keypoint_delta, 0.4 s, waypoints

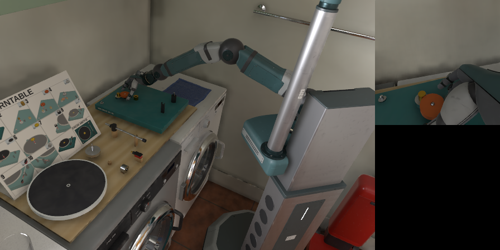R -239 743 1203, -56 79 -25, -41 0 91, 58, tips 15 -3 124, 15 96 126, 6 43 74. Base. Camera 1678, 6 60 80, 100 -9 0

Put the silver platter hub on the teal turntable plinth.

R493466452506499497502499485t500500500i500500500m500500500 B500500500
